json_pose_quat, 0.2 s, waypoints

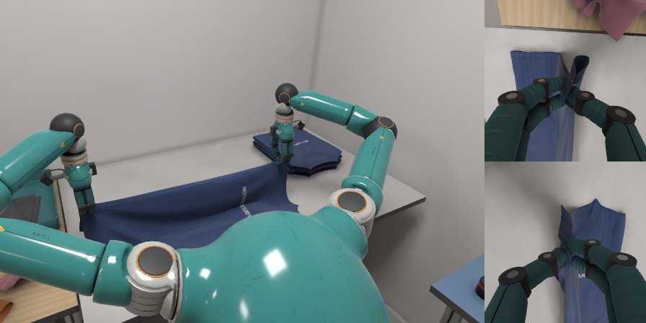R 509 -293 968, 3 0 -100, -100 -6 -3, 0, tips 0 -6 146, 12 10 146, -12 12 147. L 462 327 970, 1 -1 -100, 100 7 1, 0, tips 0 8 145, 12 -7 146, -12 -6 146. Base. Camera -372 286 1531, 79 -39 -48, -43 -90 3
{"right": {"position": [0.509, -0.293, 0.968], "rotation": [0.010, -0.729, 0.685, -0.010], "gripper": 0.000, "thumb": [0.000, -0.006, 0.146], "index": [0.012, 0.010, 0.146], "middle": [-0.012, 0.012, 0.147]}, "left": {"position": [0.462, 0.327, 0.970], "rotation": [0.005, 0.681, 0.732, 0.000], "gripper": 0.000, "thumb": [0.000, 0.008, 0.145], "index": [0.012, -0.007, 0.146], "middle": [-0.012, -0.006, 0.146]}, "base": [0.000, 0.000, 0.000]}

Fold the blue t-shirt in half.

{"right": {"position": [0.533, -0.291, 0.943], "rotation": [0.022, -0.729, 0.684, -0.018], "thumb": [0.000, 0.026, 0.124], "index": [0.012, -0.014, 0.134], "middle": [-0.012, -0.014, 0.134]}, "left": {"position": [0.485, 0.329, 0.944], "rotation": [0.007, 0.680, 0.733, 0.006], "gripper": 0.001, "thumb": [0.000, -0.022, 0.125], "index": [0.012, 0.017, 0.133], "middle": [-0.012, 0.018, 0.133]}}
